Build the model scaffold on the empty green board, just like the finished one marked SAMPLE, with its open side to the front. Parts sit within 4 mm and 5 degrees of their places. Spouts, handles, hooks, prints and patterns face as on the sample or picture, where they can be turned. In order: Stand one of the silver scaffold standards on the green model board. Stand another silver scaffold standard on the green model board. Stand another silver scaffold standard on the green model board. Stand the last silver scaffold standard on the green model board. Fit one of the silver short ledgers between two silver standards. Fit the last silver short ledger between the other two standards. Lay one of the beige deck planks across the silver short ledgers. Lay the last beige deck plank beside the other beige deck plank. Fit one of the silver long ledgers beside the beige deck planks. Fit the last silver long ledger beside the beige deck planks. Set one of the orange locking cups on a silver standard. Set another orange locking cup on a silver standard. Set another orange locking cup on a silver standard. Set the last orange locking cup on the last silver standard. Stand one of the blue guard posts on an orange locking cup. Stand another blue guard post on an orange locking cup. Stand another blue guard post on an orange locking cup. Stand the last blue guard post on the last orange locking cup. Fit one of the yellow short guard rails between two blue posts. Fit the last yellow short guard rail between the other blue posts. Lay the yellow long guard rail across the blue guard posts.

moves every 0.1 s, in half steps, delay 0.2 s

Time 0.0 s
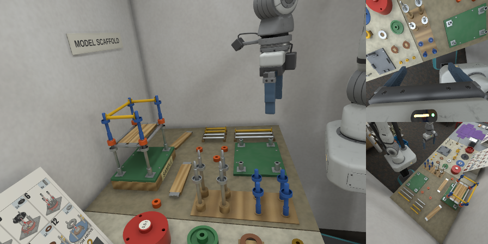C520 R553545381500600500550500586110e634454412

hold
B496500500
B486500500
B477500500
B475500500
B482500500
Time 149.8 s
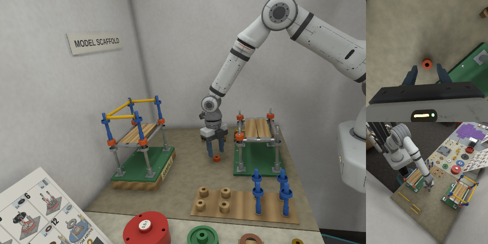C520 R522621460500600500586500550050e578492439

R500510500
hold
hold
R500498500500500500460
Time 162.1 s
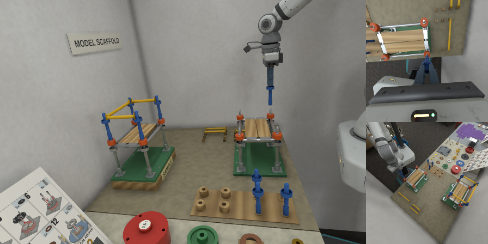C520 R586555473500600500525500597011e645454416

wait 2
R500508500
R502518500
R502526500
R502528500
R500530500
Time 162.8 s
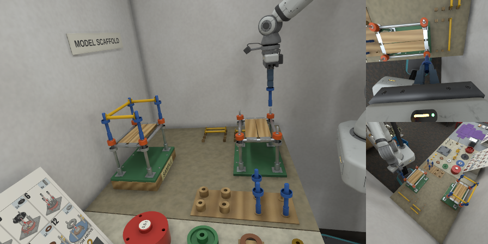C520 R586557473500600500525500597011e645454417

R500528500
R500522498
R500512498
R500506500
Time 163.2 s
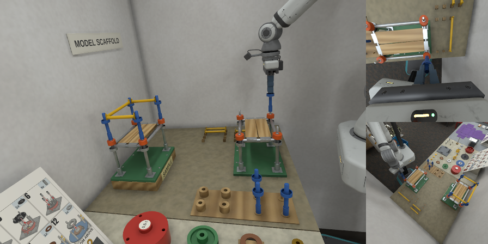C520 R586563473500600500525500597011e642454419

hold
hold
R500500500
R500500500500500500511
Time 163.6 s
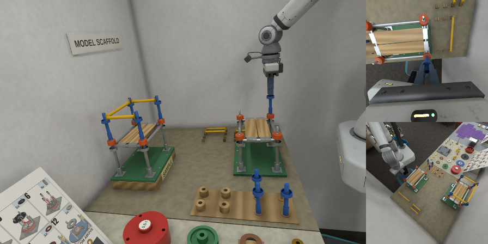C520 R586565473500600500525500597011e641454420

hold
hold
hold
R500498500
R500484500
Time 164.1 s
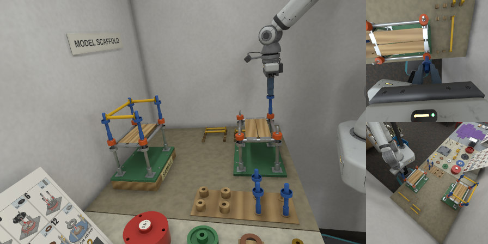C520 R586565473500600500525500597021e641454420

R500466498
R493450486
R484442471500500500510
R468452444
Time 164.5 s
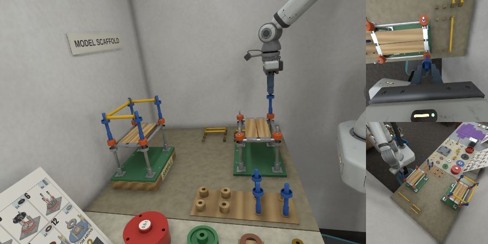C520 R586562473500600500525500597022e643454419

R456470421
R451496407
R449520401
R449538401
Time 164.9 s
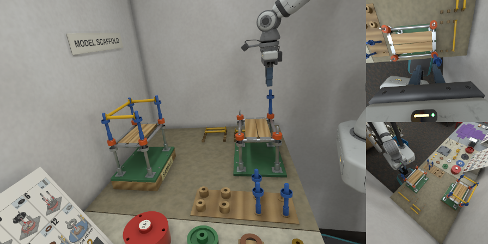C520 R580552462500600500525500597032e648454413

R449546403
R451550405
R451552405
R451552405
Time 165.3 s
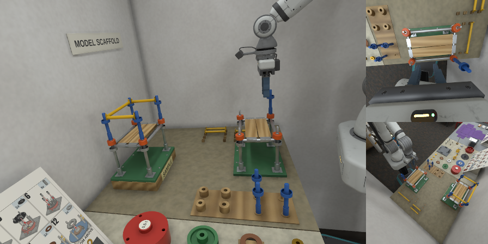C520 R569558442500600501525499597032e644454413

R451554407
R454558409
R454562409
R454566413
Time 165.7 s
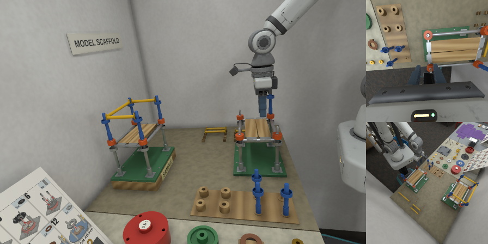C520 R559569423500600501525499597032e633455413

R456570417
R461570425
R467566436
R477554456
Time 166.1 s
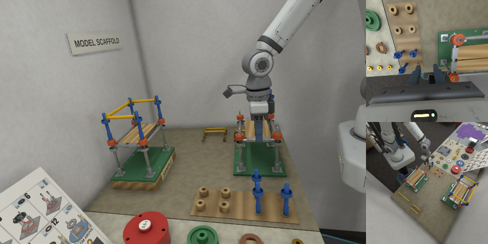C520 R550582405500600500525500597032e617460408

R486540473
R493524486
R498512494
hold
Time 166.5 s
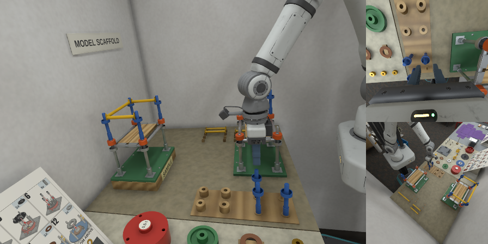C520 R544594395500600500525500597032e605465403

hold
hold
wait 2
R500512500
R502526500
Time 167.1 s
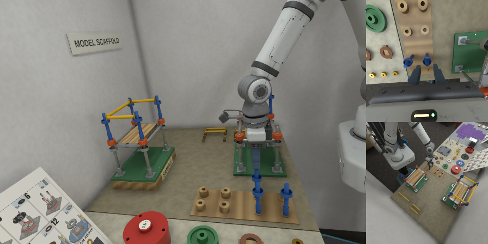C520 R544595394500600500525500597032e604466403

R502540500
R502544500
R502536500
R500522500
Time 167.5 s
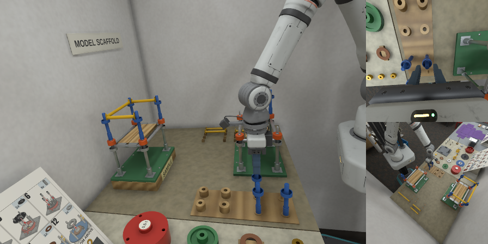C520 R544601394500600500525500597032e600468402

hold
R500502502
R500500502500502500468
hold
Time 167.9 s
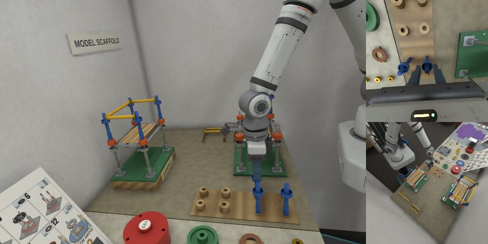C520 R544605394500600500525500597032e597470402

R500500500500500500500
hold
hold
hold
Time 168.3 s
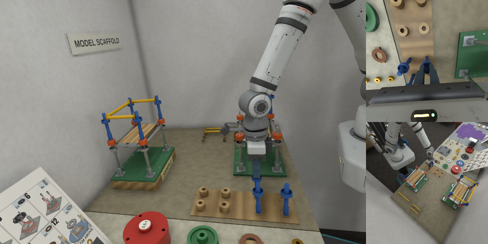C520 R544605394500600500525500597011e596470402

R500496500
R500486500
R500470500
R502452504
R503434510
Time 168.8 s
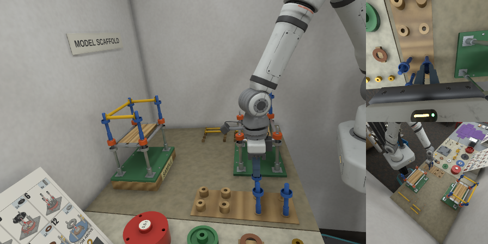C520 R544604394500600500525500597011e597470402

R504420530
R506414550
R509418568
R509424576
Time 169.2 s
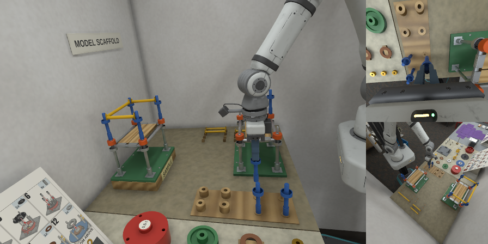C520 R545589398500600500525500597011e607464405

R510430584
R512436587
R512442591
R511444593
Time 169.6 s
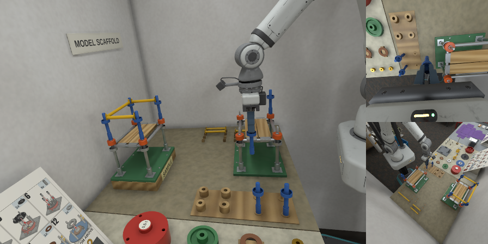C520 R547573414500600499525501597011e619459411

R511446595
R511450595
R511450595
R511452597
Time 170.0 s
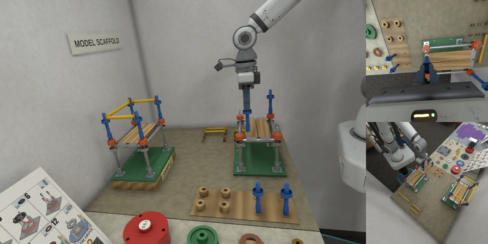C520 R550562434500600499525501597011e627457416

R509456600
R509462602
R509472604
R509484604
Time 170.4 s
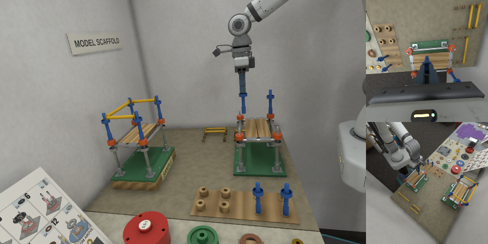C520 R552552455500600499525501597011e630456420

R509504596
R508522580
R506530554
R504528530
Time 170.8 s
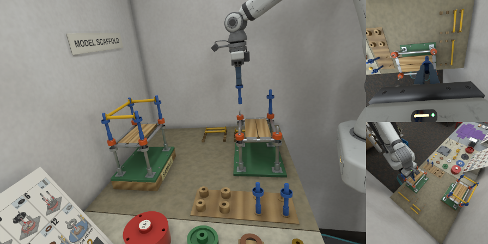C520 R554550475500600499525501597011e627458427

R501518514
R500508504
R500502500
hold
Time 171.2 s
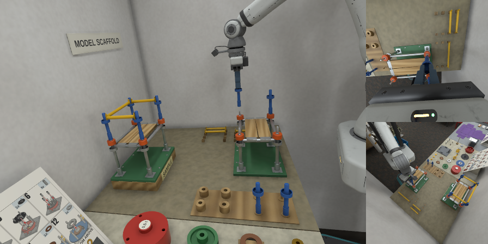C520 R555555482500600500525500597011e623460431

hold
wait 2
R502506500
R504514500
R504522500
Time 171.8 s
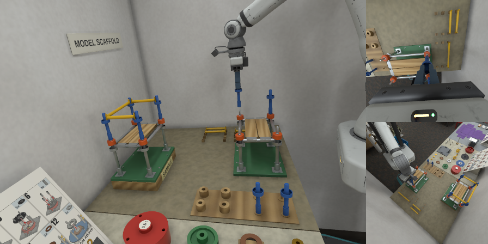C520 R555555481500600500525500597011e623460431

R502526500
R500530500
R500532500
R500526500
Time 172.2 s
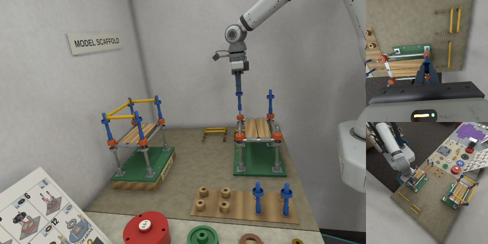C520 R555560481500600500525500597011e622460432

R500516500
R500508500
hold
hold
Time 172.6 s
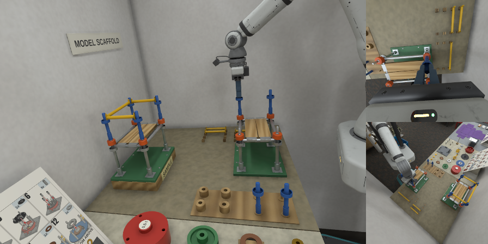C520 R555565481500600500525500597011e620461433

R500500500500500500511
hold
hold
hold
R500498500
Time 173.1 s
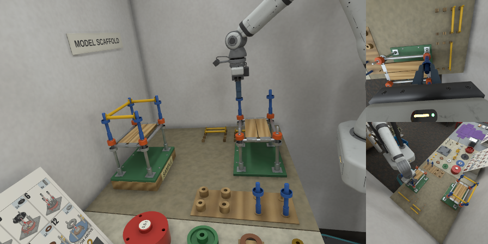C520 R555565481500600500525500597021e620461433

R500484500
R502468498
R503446488
R504432474500500500510
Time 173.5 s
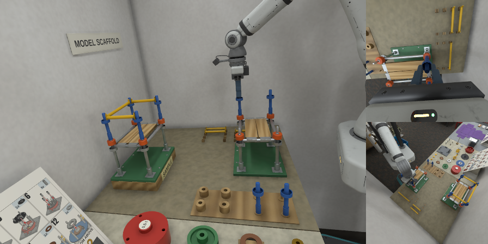C520 R555563481500600500525500597022e621461433

R508436445
R510454421
R509480403
R507502393
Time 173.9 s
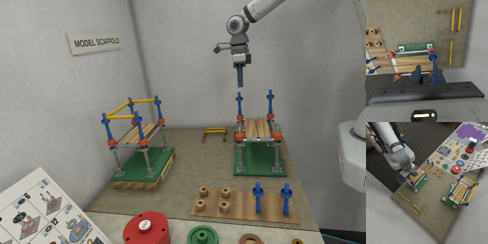C520 R556551473500600500525500597032e627458427

R504520391
R502530392
R501538394
R501542394
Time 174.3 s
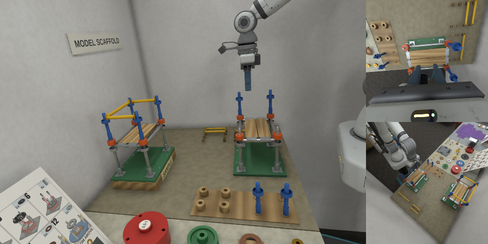C520 R558552451500600501525500597032e634455418

R501544396
R501544396
R501544396
R501544396
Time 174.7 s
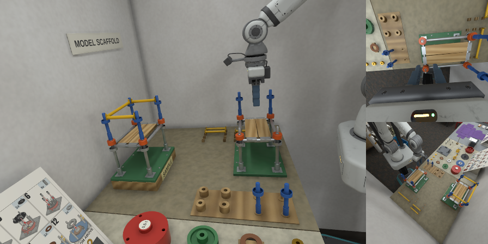C520 R558561429500600501525499597032e636455414

R501546396
R501546396
R501550396
R501552398
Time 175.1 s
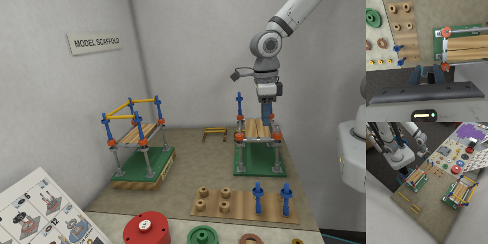C520 R558570407500600501525499597032e632455410

R501556402
R501558406
R502562416
R499560432
